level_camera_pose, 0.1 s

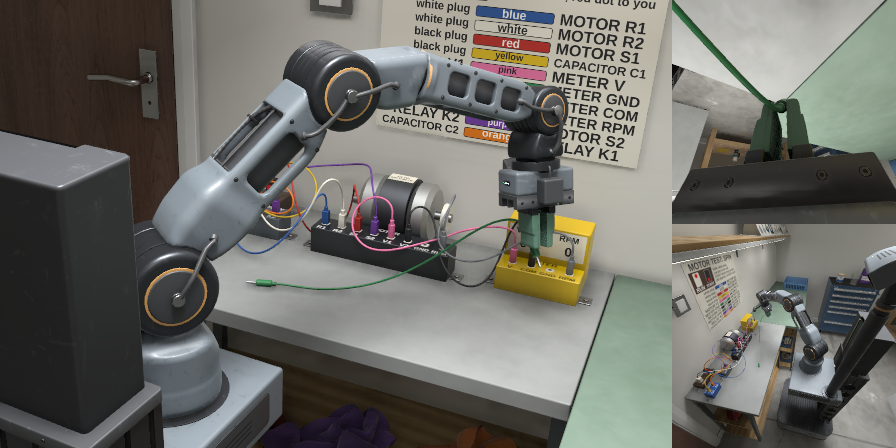R 315 525 1138, 9 97 -23, 94 -1 34, 10. Base. Camera 1492, 1 41 91, 100 -3 0
R579631534509597477594499534010 B500500500

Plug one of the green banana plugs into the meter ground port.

R581632537501600500600499510000
